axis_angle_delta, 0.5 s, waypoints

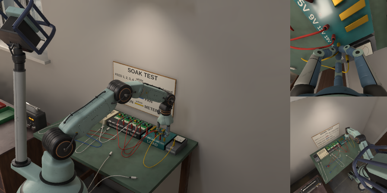R 608 -179 90, 1 -1 -100, 51 -86 1, 1, tips 0 -8 147, 8 3 146, -8 4 146. Base. Camera -752 -960 1131, 74 51 -45, 58 -81 3

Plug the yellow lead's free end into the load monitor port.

position: -0.1 0.0 -1.2; rotation: 0.29 0.95 -0.08 0.3; gripper: 0.1; thumb: 0.0 0.8 -0.4; index: -1.1 -0.2 -0.3; middle: 0.5 -0.2 -0.1
base: 0.0 0.0 0.0
